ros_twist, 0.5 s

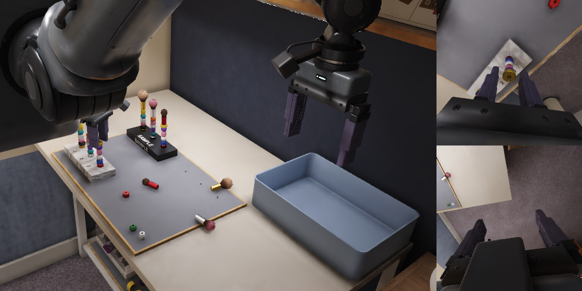R 344 -409 485, 0 0 -100, 0 -100 0, 94. L 321 353 130, 0 0 -100, -87 -50 0, 38. Base. Camera -151 -746 792, 57 66 -49, 78 -62 7

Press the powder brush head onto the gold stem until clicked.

right_twist: {linear: {x: 0.000, y: 0.000, z: 0.000}, angular: {x: 0.00, y: 0.00, z: 0.00}}
right_gripper: {position: 0.094}
left_twist: {linear: {x: 0.034, y: -0.037, z: 0.041}, angular: {x: 0.00, y: 0.00, z: 0.12}}
left_gripper: {position: 0.038}
cmd_vel: {linear: {x: 0.000, y: 0.000}, angular: {z: 0.000}}
